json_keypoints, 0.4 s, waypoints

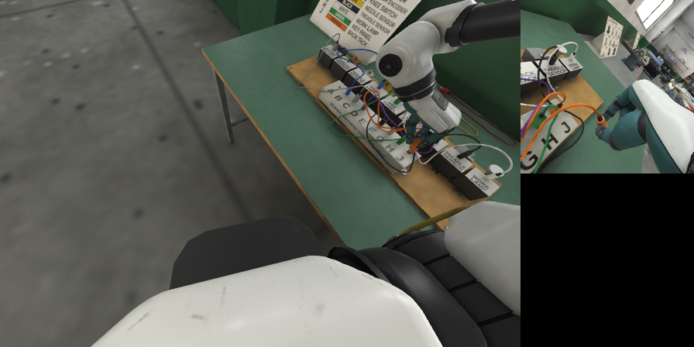R 291 -474 164, -26 -16 -95, -72 -62 30, 2, tips 16 34 125, 16 58 126, 7 45 64, -10 43 57, -22 42 51. Base. Head -12 57. Camera 133 -19 524, 38 -11 -92, -21 -98 3
{"arm": {"points": [322.1, -454.3, 278.7, 299.3, -466.8, 161.0, 283.1, -480.6, 167.7], "thumb": [16.1, 34.1, 124.6], "index": [15.7, 58.1, 126.2], "middle": [6.6, 44.8, 63.6], "ring": [-9.9, 42.6, 56.8], "little": [-21.9, 42.0, 51.3]}, "base": [0.0, 0.0, 0.000], "head": [-0.215, 1.002]}

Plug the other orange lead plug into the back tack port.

{"arm": {"points": [331.9, -475.1, 292.2, 326.4, -511.5, 177.5, 309.4, -520.5, 183.0], "thumb": [16.8, 42.8, 122.2], "index": [17.7, 49.1, 124.0], "middle": [6.5, 44.8, 63.7], "ring": [-10.0, 42.7, 56.9], "little": [-21.5, 42.0, 51.3]}, "base": [-0.1, -0.1, 0.000]}
